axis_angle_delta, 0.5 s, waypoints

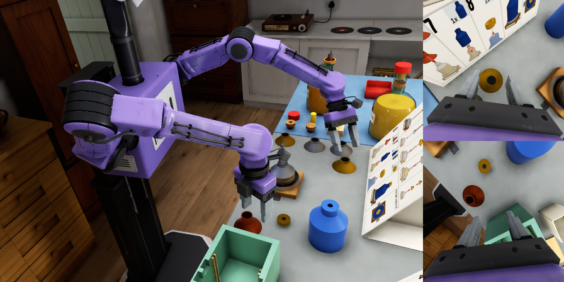R 464 -230 149, 0 0 -100, 84 -54 0, 57. L 696 170 89, 29 -46 -84, -84 -54 0, 57. Base. Camera 594 -819 768, -30 78 -55, 95 29 -11

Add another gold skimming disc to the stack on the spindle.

right position: 0.0 0.0 0.0
left position: 0.4 -0.7 -4.5; rotation: 0.00 0.07 1.00 1.0
base: 0.0 0.0 0.0
